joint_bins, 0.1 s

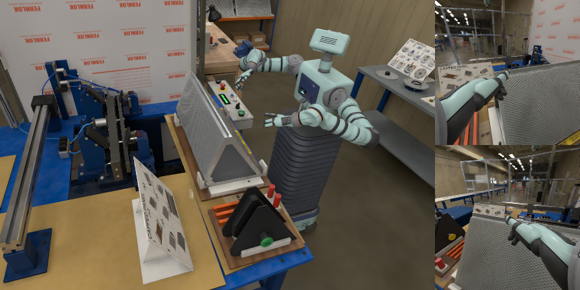R joints 77 40 -37 110 87 -90 120, 482 32 1284, 0 71 -71, 100 0 1, 0, tips 54 80 67, 20 67 88, 4 71 93. L joints 38 86 -10 98 133 -71 55, 484 327 1265, 1 -71 -71, -100 0 -1, 0, tips 54 -81 67, 20 -68 88, 4 -70 93. Torso joints 338. Base. Camera 1090 1257 1984, -28 -73 -62, -95 31 5

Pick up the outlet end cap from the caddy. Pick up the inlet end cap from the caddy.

128 128 128 128 128 128 128 0 128 128 128 128 128 128 128 128 128 127 128 129 129 128 129 128 0 128 128 128 128 128 128 128 128 128 128 128 128 128
